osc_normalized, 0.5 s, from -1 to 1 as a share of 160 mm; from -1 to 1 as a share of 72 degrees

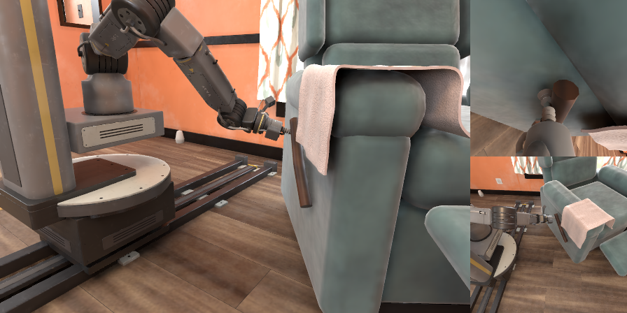R 298 -526 392, 43 -86 -27, -27 -41 87, 40. Base. Camera -471 -842 571, 79 55 -29, 57 -82 1

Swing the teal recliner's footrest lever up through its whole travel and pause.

[-0.003, 0.018, -0.003, 0.000, 0.000, 0.000, -1.00, 0.000, 0.000, 0.000]
